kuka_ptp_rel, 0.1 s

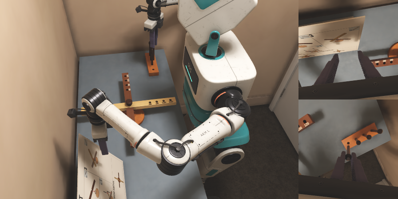R joints 81 112 -62 137 -73 101 65, 222 -420 219, 0 0 -100, -62 -79 0, 17. L joints 100 35 -86 82 -83 101 -133, 521 200 240, 0 0 -100, -2 -100 0, 56. Torso joints 326. Base. Camera 439 789 1143, -10 -66 -75, -99 16 0

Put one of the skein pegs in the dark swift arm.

R: PTP_REL {A1 -0.58, A2 -2.94, A3 1.37, A4 1.03, A5 0.53, A6 0.37, A7 4.04}
R: GRIP(7.2)
L: PTP_REL {A1 -0.03, A2 -0.02, A3 -0.01, A4 -0.10, A5 -0.01, A6 -0.02, A7 -0.08}
